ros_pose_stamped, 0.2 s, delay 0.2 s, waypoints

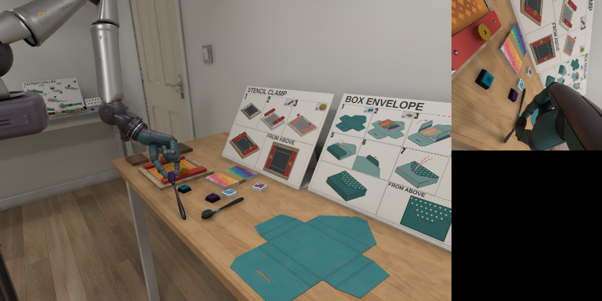R 413 -143 96, -8 -59 -80, 99 -14 0, 7, tips 15 31 124, 16 60 126, 7 44 67, -10 42 60, -21 40 54. Base. Camera 119 -914 419, 50 80 -32, 83 -55 -8
pose: {position: {x: 0.4130, y: -0.1427, z: 0.0962}, orientation: {x: 0.715, y: 0.623, z: -0.238, w: 0.208}}
gripper: {position: 0.0066}
thumb: {thumb_x: 0.0153, thumb_y: 0.0307, thumb_z: 0.1245}
index: {index_x: 0.0159, index_y: 0.0605, index_z: 0.1262}
middle: {middle_x: 0.0068, middle_y: 0.0440, middle_z: 0.0671}
ring: {ring_x: -0.0096, ring_y: 0.0415, ring_z: 0.0596}
little: {little_x: -0.0215, little_y: 0.0403, little_z: 0.0542}
base: {forward: 0.0000, left: 0.0000, turn_left: 0.000}

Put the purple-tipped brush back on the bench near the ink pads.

pose: {position: {x: 0.4181, y: -0.1052, z: 0.0390}, orientation: {x: 0.722, y: 0.629, z: -0.216, w: 0.189}}
gripper: {position: 0.0000}
thumb: {thumb_x: 0.0159, thumb_y: 0.0361, thumb_z: 0.1233}
index: {index_x: 0.0166, index_y: 0.0550, index_z: 0.1248}
middle: {middle_x: 0.0068, middle_y: 0.0441, middle_z: 0.0668}
ring: {ring_x: -0.0097, ring_y: 0.0415, ring_z: 0.0591}
little: {little_x: -0.0212, little_y: 0.0404, little_z: 0.0543}
base: {forward: -0.0005, left: 0.0004, turn_left: 0.000}
